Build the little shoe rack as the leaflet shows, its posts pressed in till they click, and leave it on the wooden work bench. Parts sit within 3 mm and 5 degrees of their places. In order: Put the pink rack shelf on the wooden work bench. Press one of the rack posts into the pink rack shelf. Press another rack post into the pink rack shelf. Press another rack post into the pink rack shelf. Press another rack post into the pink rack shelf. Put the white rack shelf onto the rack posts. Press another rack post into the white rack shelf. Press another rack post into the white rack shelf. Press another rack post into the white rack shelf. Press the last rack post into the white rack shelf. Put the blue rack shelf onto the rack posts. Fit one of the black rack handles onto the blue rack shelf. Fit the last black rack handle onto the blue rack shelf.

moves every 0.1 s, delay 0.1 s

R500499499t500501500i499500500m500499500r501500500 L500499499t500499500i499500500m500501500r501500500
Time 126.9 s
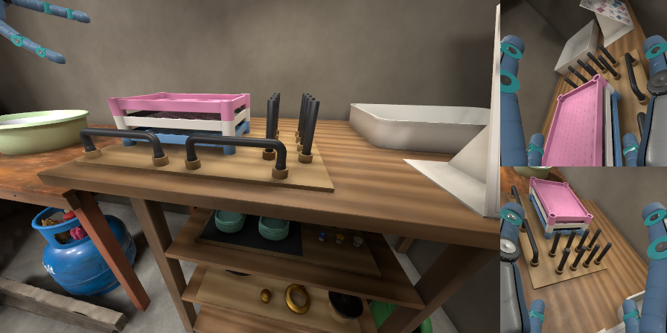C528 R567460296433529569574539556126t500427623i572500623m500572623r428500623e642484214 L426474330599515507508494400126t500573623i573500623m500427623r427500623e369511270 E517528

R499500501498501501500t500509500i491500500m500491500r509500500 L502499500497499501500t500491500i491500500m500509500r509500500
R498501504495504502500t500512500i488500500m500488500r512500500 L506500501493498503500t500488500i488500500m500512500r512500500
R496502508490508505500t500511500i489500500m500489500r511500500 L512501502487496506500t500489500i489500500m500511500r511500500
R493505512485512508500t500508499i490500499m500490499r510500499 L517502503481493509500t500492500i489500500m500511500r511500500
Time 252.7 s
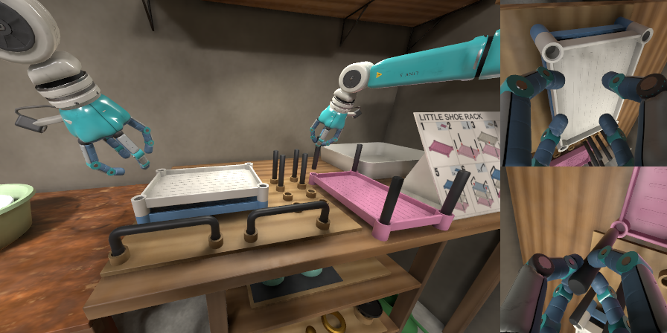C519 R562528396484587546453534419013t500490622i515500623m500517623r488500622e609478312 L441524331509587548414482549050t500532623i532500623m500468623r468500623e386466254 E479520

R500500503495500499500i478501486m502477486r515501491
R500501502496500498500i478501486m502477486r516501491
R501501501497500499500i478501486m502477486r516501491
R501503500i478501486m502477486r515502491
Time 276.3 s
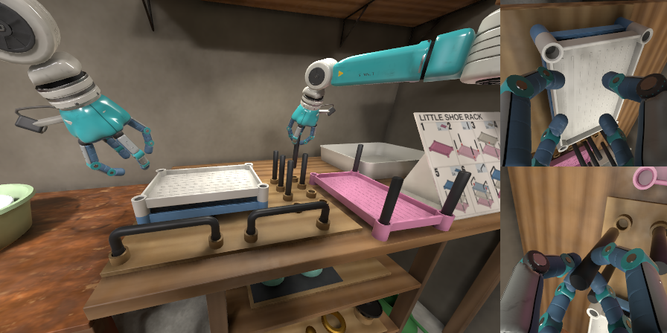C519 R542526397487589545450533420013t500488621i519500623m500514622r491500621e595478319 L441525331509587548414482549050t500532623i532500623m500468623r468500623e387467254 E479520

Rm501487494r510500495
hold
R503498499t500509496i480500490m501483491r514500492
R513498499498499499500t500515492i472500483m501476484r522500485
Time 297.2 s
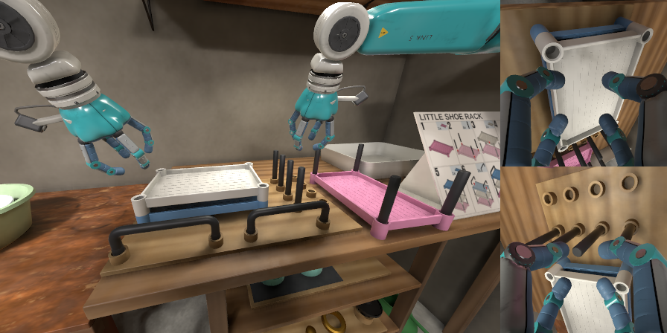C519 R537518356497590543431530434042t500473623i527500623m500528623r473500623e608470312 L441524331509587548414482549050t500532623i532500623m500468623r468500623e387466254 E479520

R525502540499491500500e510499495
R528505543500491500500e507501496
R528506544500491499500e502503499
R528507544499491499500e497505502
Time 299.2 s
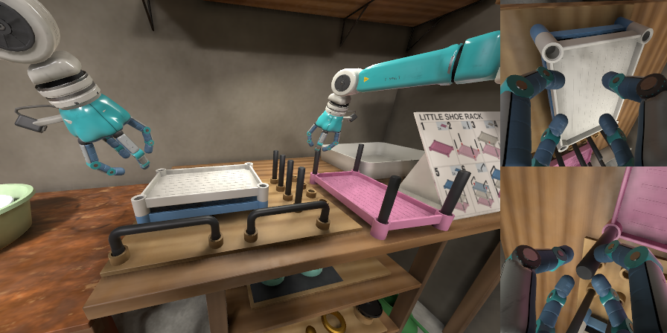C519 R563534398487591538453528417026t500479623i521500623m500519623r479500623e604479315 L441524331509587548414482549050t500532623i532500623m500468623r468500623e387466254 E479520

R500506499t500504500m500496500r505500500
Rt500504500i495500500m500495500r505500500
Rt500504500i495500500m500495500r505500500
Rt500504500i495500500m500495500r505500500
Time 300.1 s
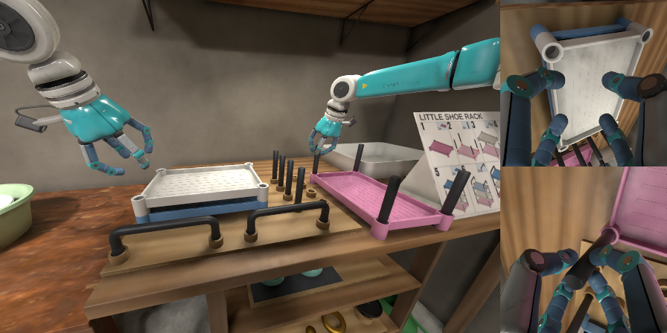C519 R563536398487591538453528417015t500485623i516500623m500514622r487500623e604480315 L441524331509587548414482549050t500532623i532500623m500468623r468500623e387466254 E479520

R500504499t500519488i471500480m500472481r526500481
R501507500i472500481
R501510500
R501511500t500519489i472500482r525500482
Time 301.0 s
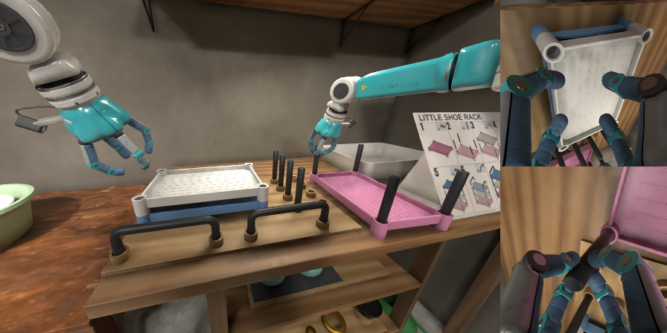C519 R563537398487591538453528417013t500486622i515500622m500512622r488500622e603481315 L441524331509587548414482549050t500532623i532500623m500468623r468500623e387466254 E479520

R501498500
R500497500
R500498500501500500500
hold
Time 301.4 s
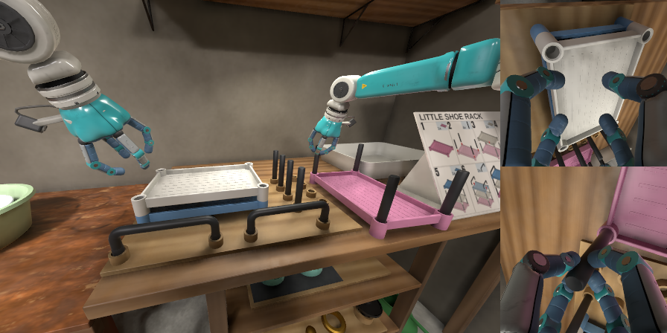C519 R562536398487591538453528416012t500486622i515500623m500512622r488500622e603480315 L441524331509587548414482549050t500532623i532500623m500468623r468500623e387466254 E479520

hold
R501497499
R500496499
R500495499
hold
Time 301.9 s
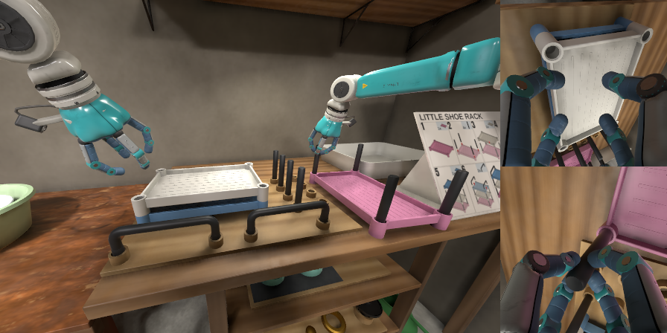C519 R563536398487591539453529417012t500486622i515500623m500512622r488500622e604480315 L441524331509587548414482549050t500532623i532500623m500468623r468500623e387466254 E479520

R500497500
hold
hold
R500498499
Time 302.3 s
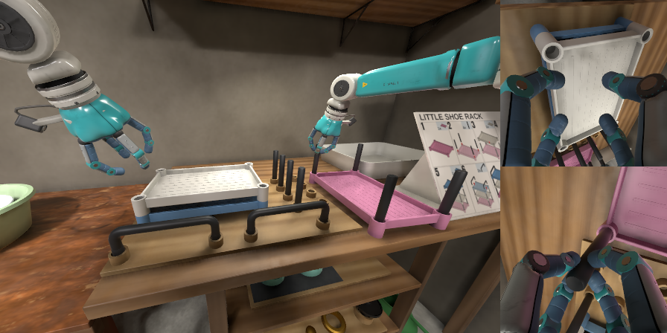C519 R563535398487591539453529417012t500486622i515500623m500512622r488500622e604480315 L441524331509587548414482549050t500532623i532500623m500468623r468500623e387466254 E479520

hold
hold
R499498497
R498498495
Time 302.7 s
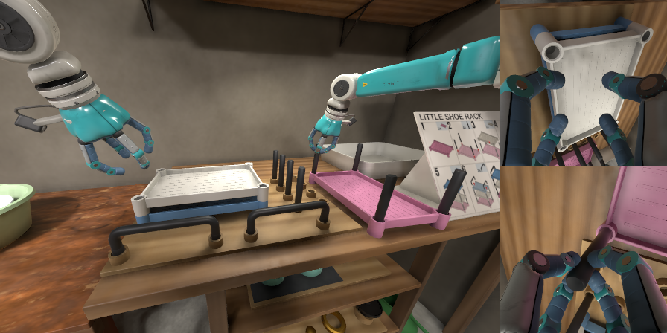C519 R562535398487591539453529417012t500486622i515500623m500512622r489500622e604480315 L441524331509587548414482549050t500532623i532500623m500468623r468500623e387466254 E479520

R497498494
R496498493
R497497495t500518489i471500481
R499494498
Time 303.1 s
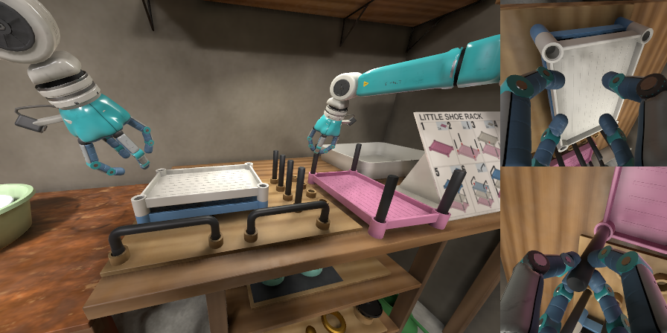C519 R561535396487591539453529417012t500487622i515500623m500512622r489500622e605479314 L441524331509587548414482549050t500532623i532500623m500468623r468500623e387466254 E479520

R500487499
R500479499
R500467499
R501456499
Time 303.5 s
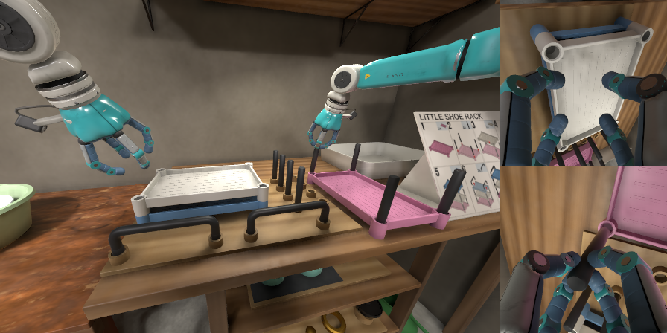C519 R561527396487591539453529417012t500487622i515500623m500512622r489500622e605476314 L441524331509587548414482549050t500532623i532500623m500468623r468500623e387466254 E479520

R500449499
R500448499
R500454499
R500466498
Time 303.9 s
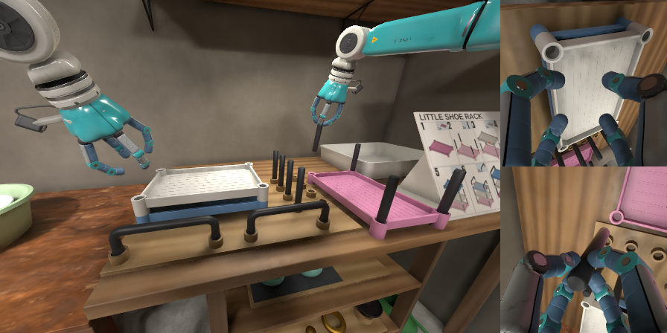C519 R561506396487591539453529417012t500487622i515500623m500512622r489500622e604467314 L441524331509587548414482549050t500532623i532500623m500468623r468500623e387466254 E479520

R501487499
R501508500i471501480r524501483
R501529500
R500540499
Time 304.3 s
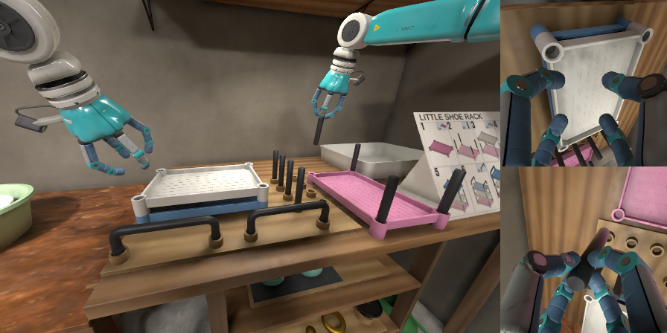C519 R561508396487591539453529417012t500487622i515500623m500512622r489500622e604468314 L441524331509587548414482549050t500532623i532500623m500468623r468500623e387466254 E479520

R500542499
R500538499
R501528499
R501518499
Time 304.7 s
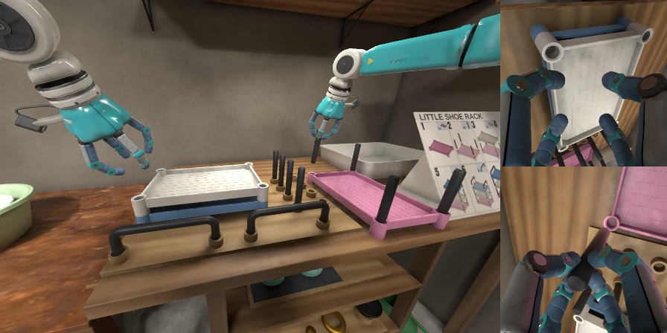C519 R561525396487591539453529417012t500487622i515500623m500512622r489500622e605475314 L441524331509587548414482549050t500532623i532500623m500468623r468500623e387466254 E479520

R500508499
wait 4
Ri471501479r524501484
hold
R500498499
hold
hold
R499500502497500498500
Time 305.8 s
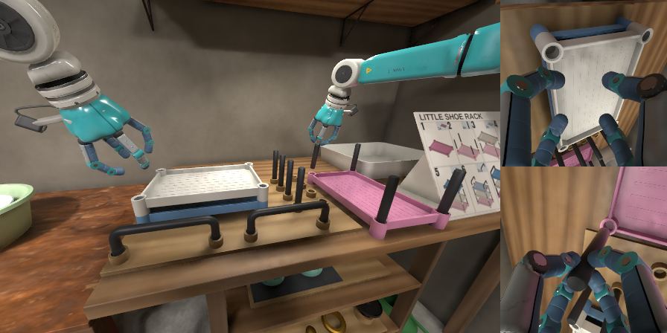C519 R561527395487591539453529417012t500487622i515500623m500512622r489500622e605477314 L441524331509587548414482549050t500532623i532500623m500468623r468500623e387466254 E479520

R499501505494500496500
R498502505494500496500
R499502503495500497500
R501502500i471501479r524501484
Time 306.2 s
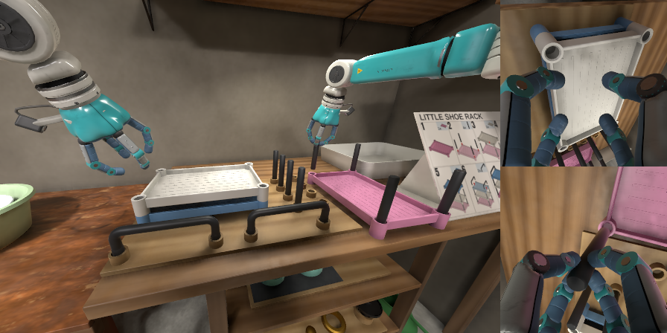C519 R560529397491594532454525415012t500487622i514500623m500512622r489500622e598477317 L441524331509587548414482549050t500532623i532500623m500468623r468500623e387466254 E479520

R501502499i471501479m501472480r524501484
R501504499i471501479m501472480r523501484
R500506500i471501478m501472480r523501484
R500507500i471501478m501472480r523501484
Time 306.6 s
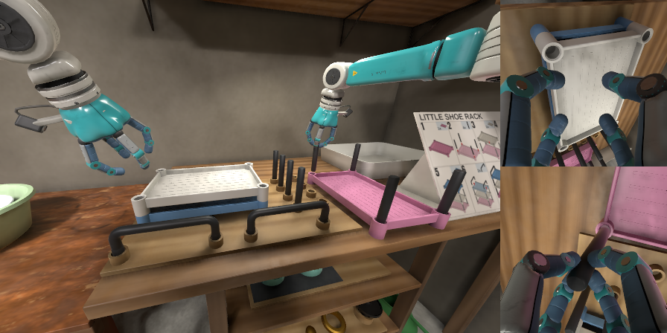C519 R560531398492595531454524414012t500487622i514500623m500512622r489500622e597478318 L441524331509587548414482549050t500532623i532500623m500468623r468500623e387466254 E479520

R500508499i471501479m501472480r523501484
R501507499i471501479m501472480r524501484
R500506499i471501479m501472480r523501484
R500505499i471501479m501472480r523501484
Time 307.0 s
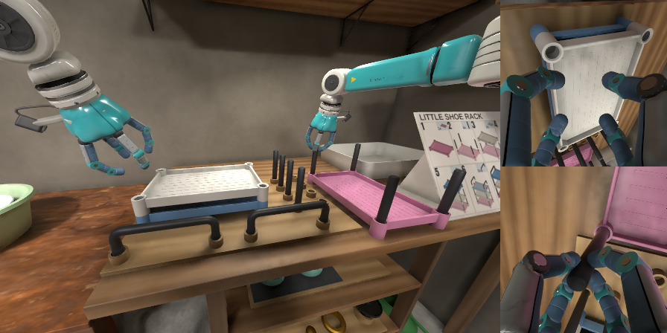C519 R560534398492595531454524414012t500487622i514500623m500512622r489500622e597480318 L441524331509587548414482549050t500532623i532500623m500468623r468500623e387466254 E479520

R500505499i471501479m501472480r523501484
Ri471501479m501472480r523501484
Ri471501479m501472480r523501484
Ri471501479m501472481r523502485
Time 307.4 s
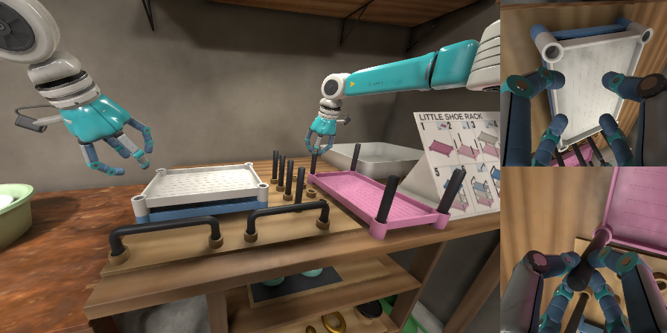C519 R560536398492595531454524414012t500487622i514500623m500512622r489500622e597480318 L441524331509587548414482549050t500532623i532500623m500468623r468500623e387466254 E479520

Ri471501479m501472481r523502485
R501499499i471501479r523502485
R501502499i471501478m501472480r523502484
R500505499i471502479m501472480r523502485
R500508499i471502479r523502485
R501511499i471502479r523502485
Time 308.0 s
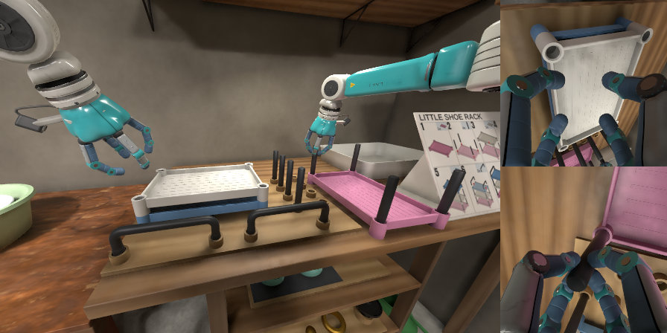C519 R560537398492595531454524415012t500486622i514500623m500512622r489500622e597481318 L441524331509587549414482549050t500532623i532500623m500468623r468500623e387466254 E479520

Ri471502479m501473481r523502485
Ri471502479m501473481r523502485
Ri472500482m500473482r525500483
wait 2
R501506499
R501502499
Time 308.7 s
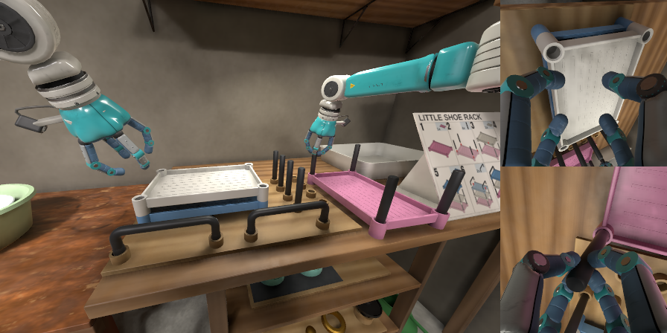C519 R560537398492595531454524415012t500486622i514500623m500512622r489500622e597481318 L441524331509587548414482549050t500532623i532500623m500468623r468500623e387467254 E479520

R501500499
R501498499
hold
R500498499
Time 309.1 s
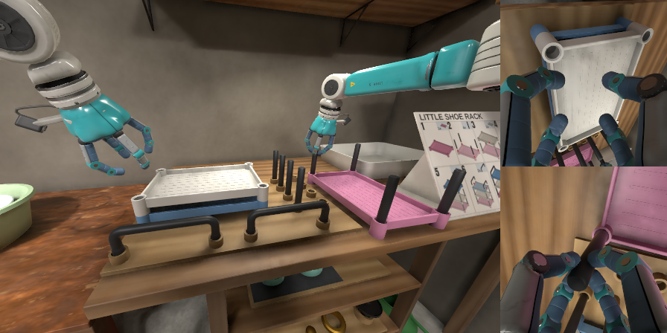C519 R561536398492595531454524414012t500486622i515500623m500512622r489500622e597480318 L441524331509587548414482549050t500532623i532500623m500468623r468500623e387466254 E479520

hold
hold
R501497500i471500480m500473481
R501496500
R500496499
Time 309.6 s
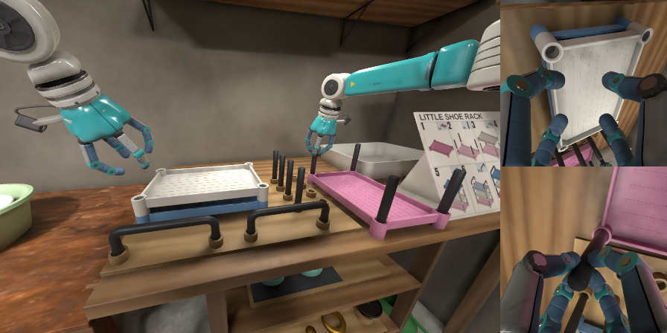C519 R561536398492595531454524414012t500486622i515500623m500512622r489500622e597480318 L441524331509587548414482549050t500532623i532500623m500468623r468500623e387466254 E479520

R500496499
R500496499
hold
R500497499
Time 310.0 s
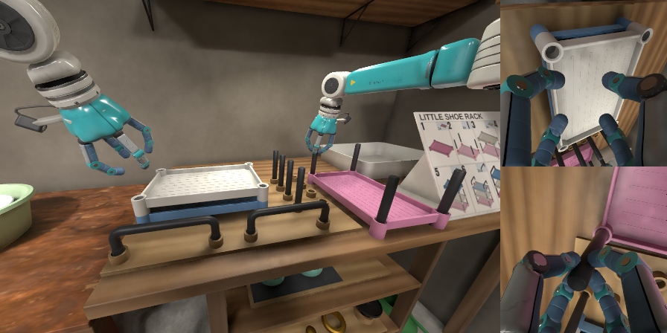C519 R560535398492595531454524414012t500487622i515500623m500512622r489500622e597480318 L441524331509587548414482549050t500532623i532500623m500468623r468500623e387466254 E479520

hold
hold
hold
R500500499t500524484i465500471m500466472r531500475
R500502499t500525482i463500468m500465469r533500472
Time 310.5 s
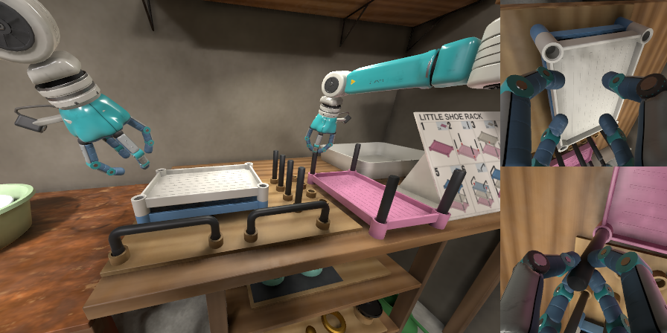C519 R560535398492595531454524414012t500487622i515500623m500512622r489500622e597480318 L441524331509587548414482549050t500532623i532500623m500468623r468500623e387466254 E479520

R500503499
Rm500464469
hold
R501499499
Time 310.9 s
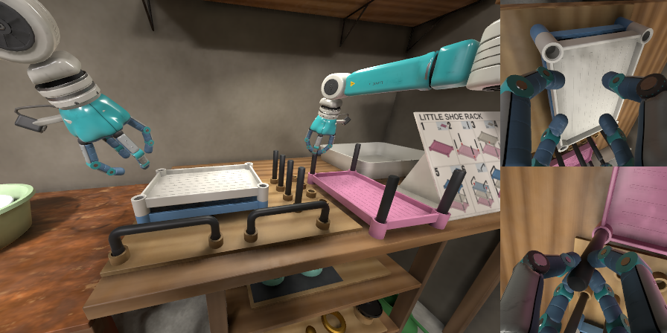C519 R560536398492595530454524414011t500487622i514500623m500512622r489500622e597480318 L441524331509587548414482549050t500532623i532500623m500468623r468500623e387466254 E479520

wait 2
R500502500
R500506499
R500509499
R501512499
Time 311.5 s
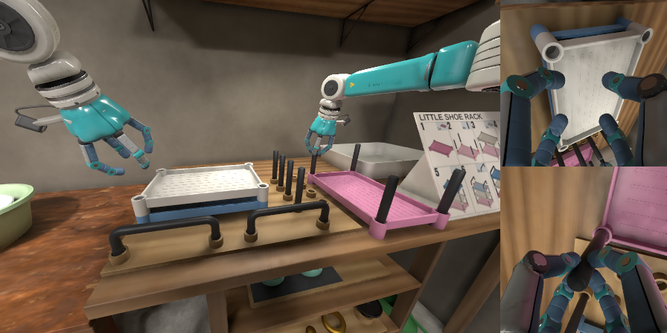C519 R560537398492595531454524414011t500487622i514500623m500512622r489500622e597481318 L441524331509587549414482549050t500532623i532500623m500468623r468500623e387466254 E479520

R501514499
R502517499t500525482i464500470m500465470r533500471
R502518500
R502519500
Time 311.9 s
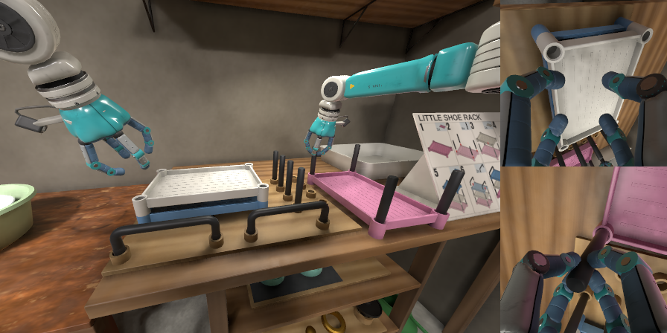C519 R560537398492594532454525415012t500487622i514500622m500512622r489500622e597482318 L441524331509587549414482549050t500532623i532500623m500468623r468500623e387467254 E479520

R501519499
hold
hold
R501514500
R501510499
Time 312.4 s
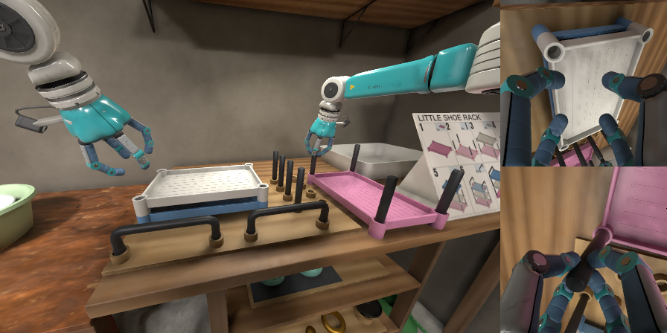C519 R560537398492594532454525415012t500487622i514500622m500512622r489500622e597481318 L441524331509587549414482549050t500532623i532500623m500468623r468500623e387467254 E479520

R501505499
R501501499
R501498499
R501496499
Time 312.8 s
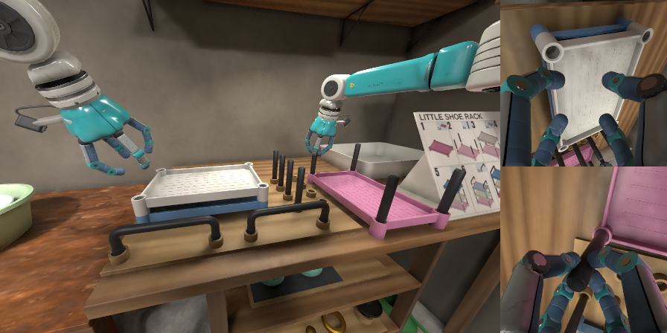C519 R560537398492595531454524414012t500487622i514500622m500512622r489500622e597481318 L441524331509587548414482549050t500532623i532500623m500468623r468500623e387466254 E479520

hold
hold
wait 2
R500497499
R500496499
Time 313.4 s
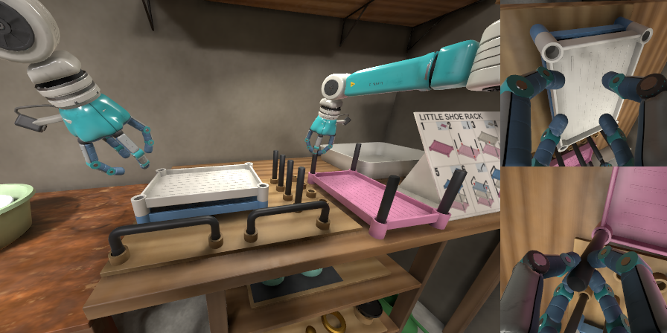C519 R560537398492595530454524414012t500487622i514500622m500512622r489500622e597480318 L441524331509587548414482549050t500532623i532500623m500468623r468500623e387466254 E479520

R501495499
R501495500
hold
R500497499
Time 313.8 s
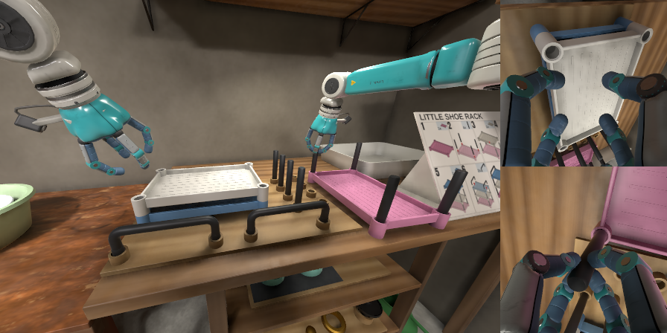C519 R561536398492595530454524414011t500487622i514500623m500512622r489500622e597480318 L441524331509587548414482549050t500532623i532500623m500468623r468500623e387466254 E479520

hold
hold
R500499499t500520487i470500479m500471478r527500480
R499501499t500507497i489500495m500489495r510500495
R499501499t500499500i501500500m500501500r499500500
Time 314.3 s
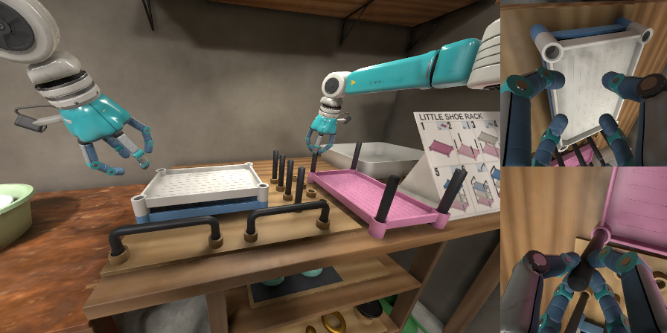C519 R560536398492595531454524414012t500486622i515500623m500512622r489500622e597480318 L441524331509587548414482549050t500532623i532500623m500468623r468500623e387466254 E479520

R500501499t500498500i502500500m500502500r498500500
Rt500497499i502500499m500503499r497500499
R501497498t500497499i503500499m500503499r497500499
R500489498t500487500i512500499m500515500r485500500
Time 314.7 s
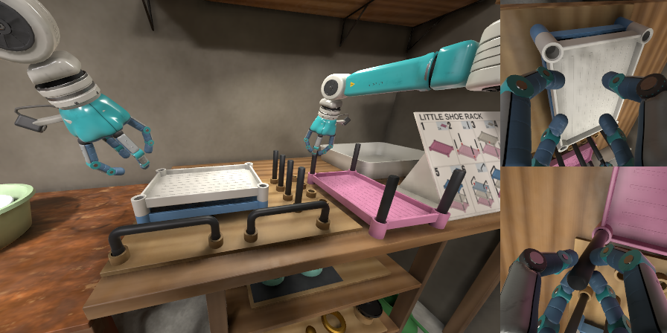C519 R560536398492595531454524414019t500483622i517500623m500515622r485500622e597480318 L441524331509587548414482549050t500532623i532500623m500468623r468500623e387466254 E479520

R499480498t500485501i514500500m500516501r483500501
R495474494t500488501m500514501
R491472490r492500501
R485477484
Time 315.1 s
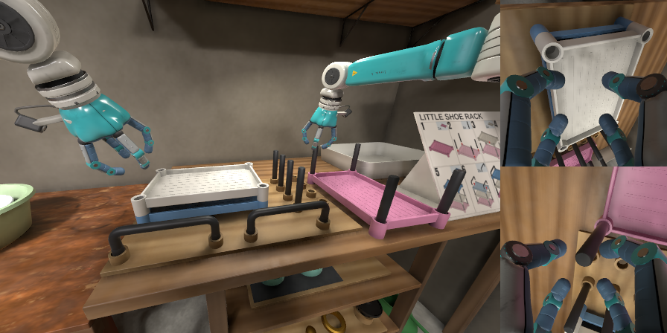C519 R558527396492595531454524414048t500469623i530500623m500530623r470500623e598476317 L441524331509587548414482549050t500532623i532500623m500468623r468500623e387466254 E479520

R479484478499500501500
R473494472499501502500e506494497
R468501468498502503500
R465504465498502504500
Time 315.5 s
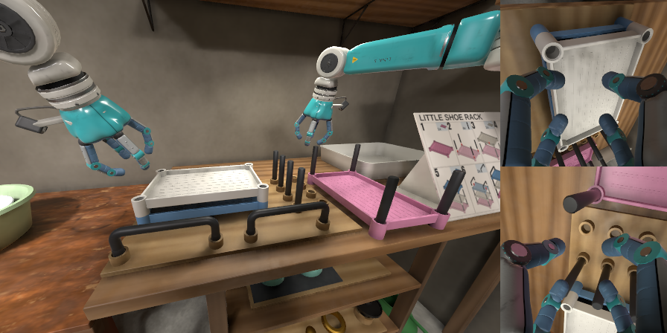C519 R547525384490595529452521415050t500468623i531500623m500532623r469500623e601474316 L441525331509587548414482549050t500532623i532500623m500468623r468500623e387467254 E479520

R464506463498502504500 L500501499
R464505463499502503500 L499507499
R463505463498502503500 L497515499
R463505464498502503500 L494523500500501500500
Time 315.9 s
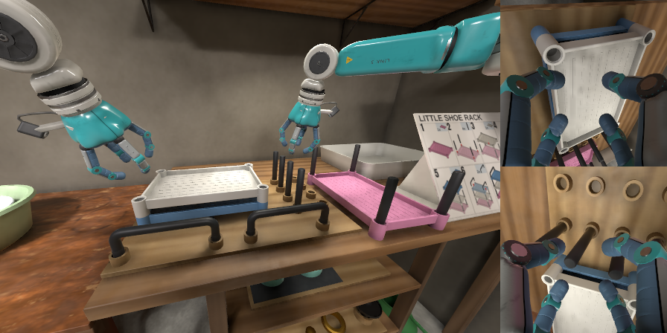C519 R531528368486595527449516416050t500468623i531500623m500532623r469500623e599476317 L440529331509587548414482549050t500532623i532500623m500468623r468500623e386469254 E479520

R464506464498502504500 L493526500
R464506463498502504500 L495523499
R466507465498502504500e484506506 L497515499
R471510471 L499507499
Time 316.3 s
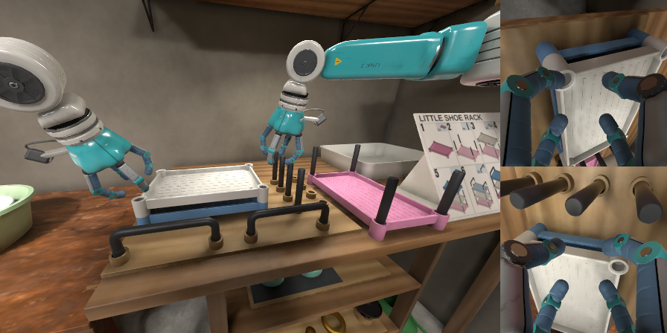C519 R515530353481595525445511417050t500468623i531500623m500532623r469500623e593479319 L438538331510587548415482549050t500532623i532500623m500468623r468500623e386475253 E479520

R478513478500501501500
R487514486
R494514492
R498507497
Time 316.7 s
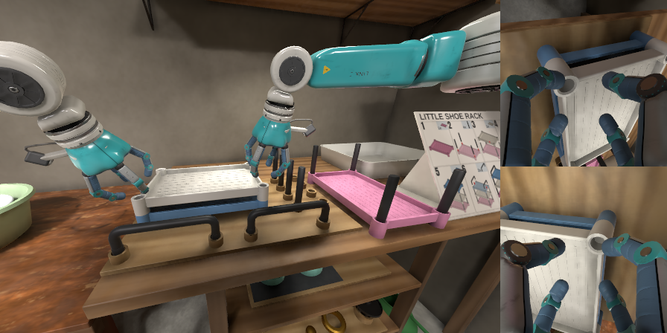C519 R508536347481595525445510417050t500468623i531500623m500532623r469500623e589482320 L438538331510587548415482549050t500532623i532500623m500468623r468500623e385475253 E479520

L500499500
hold
hold
R501506500t500504500i497500500m500496500r504500500 L501506498t500496500i496500500m500504500r504500500
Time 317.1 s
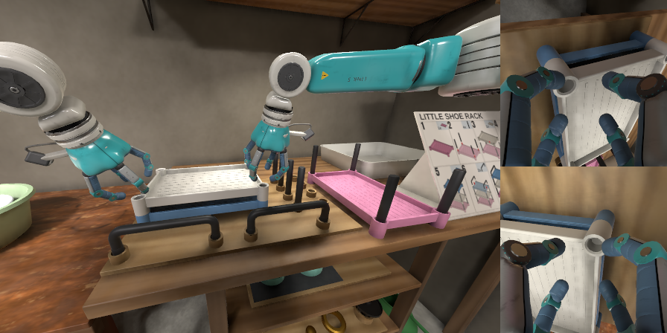C519 R508537346481595525445510417050t500468623i531500623m500532623r469500623e588482320 L438538331510587548415482549050t500532623i532500623m500468623r468500623e386475253 E479520

R501514499t500505500i496500500m500495500r505500500 L502514498i495500500r505500500
R501519499t500505500m500495500r505500500 L502519497t500496500i495500500m500504500e503510502
R502519499t500505500i496500500m500495500r505500500 L502519497t500496500i495500500m500504500r505500500e503508502
R501515498t500505500i496500500m500495500r505500500 L502515498t500496500i495500500m500504500r505500500
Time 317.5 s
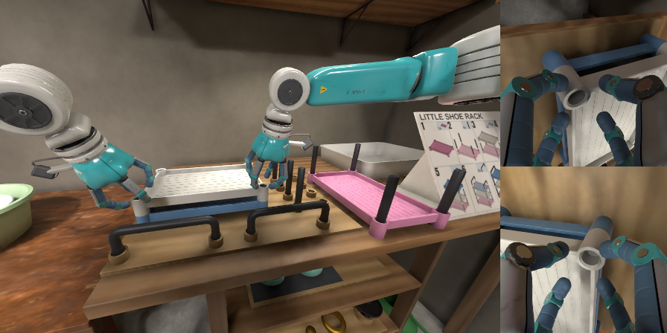C519 R509545346481595525445510417039t500474623i528500623m500527623r474500623e589486320 L439546331510587548415482549042t500527623i527500623m500472623r473500623e386479254 E479520

R501511498t500505500i496500500m500495500r505500500 L501511498t500496500i495500500m500504500
Rt500505500i496500500m500495500r505500500 L501505499t500496500i495500500m500504500r505500500
R501500499t500505500i496500500m500495500r505500500 Lt500496500i495500500m500504500r505500500
Rt500505500i496500500m500495500r505500500 Lt500496500i499500500m500504500r505500500
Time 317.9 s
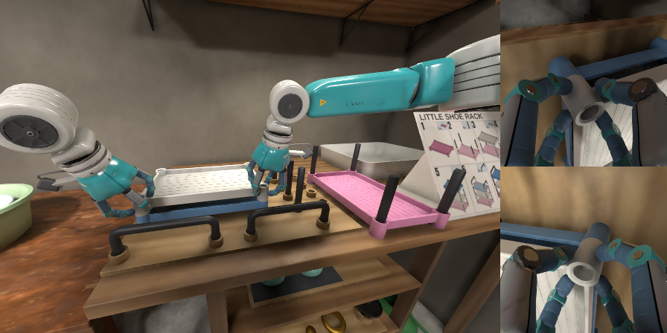C519 R509548346481595525445510417028t500479623i524500623m500521623r479500623e589488319 L439549330510587548415482549032t500522623i523500624m500476623r478500623e387480254 E479520

Rt500500499i501500500m500495500r505500500 Lt500496500m500504500r501500500
R500499499t500499500m500499500r505500500 Lt500496500i500500499m500504500r500500499
Rt500502499i498500499m500498499r501500499 Lt500501500m500504500
Rt500508498i491500498m500493497r506500497 Lt500499500i498500499m500501500r502500499
Rt500512495i486500495m500488494r511500494 Lt500495497i491500497m500506497r509500497
Rt500511496 Lt500489495i485500494m500512494r515500494
